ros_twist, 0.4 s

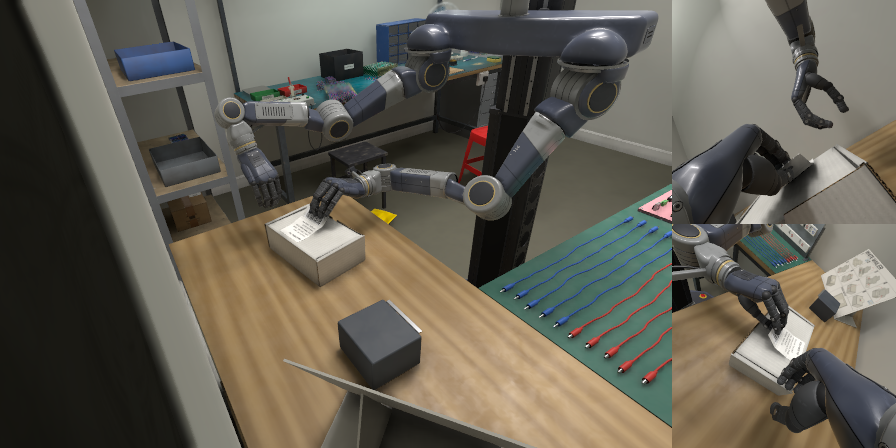R 588 -339 136, -7 -17 -98, 3 98 -17, 26, tips 15 26 124, 21 68 126, 4 67 125, -12 68 122, -28 70 109. L 528 -216 110, 82 -8 -56, -56 5 -83, 0, tips 15 -41 124, 21 -53 125, 4 -51 125, -13 -47 122, -28 -49 109. Base. Camera 1056 512 637, -53 -65 -54, -74 67 -7

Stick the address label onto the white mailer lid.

right_twist: {linear: {x: 0.000, y: 0.075, z: -0.010}, angular: {x: 0.00, y: 0.00, z: 0.00}}
right_gripper: {position: 0.026}
right_thumb: {thumb_x: 0.000, thumb_y: 0.000, thumb_z: 0.000}
right_index: {index_x: 0.000, index_y: 0.000, index_z: 0.000}
right_middle: {middle_x: 0.000, middle_y: 0.000, middle_z: 0.000}
right_ring: {ring_x: 0.000, ring_y: 0.000, ring_z: 0.000}
right_little: {little_x: 0.000, little_y: 0.000, little_z: 0.000}
left_twist: {linear: {x: -0.013, y: -0.003, z: 0.000}, angular: {x: 0.00, y: 0.00, z: -0.03}}
left_gripper: {position: 0.000}
left_thumb: {thumb_x: 0.000, thumb_y: 0.000, thumb_z: 0.000}
left_index: {index_x: 0.000, index_y: 0.000, index_z: 0.000}
left_middle: {middle_x: 0.000, middle_y: 0.000, middle_z: 0.000}
left_ring: {ring_x: 0.000, ring_y: 0.000, ring_z: 0.000}
left_little: {little_x: 0.000, little_y: 0.000, little_z: 0.000}
cmd_vel: {linear: {x: 0.000, y: 0.000}, angular: {z: 0.000}}
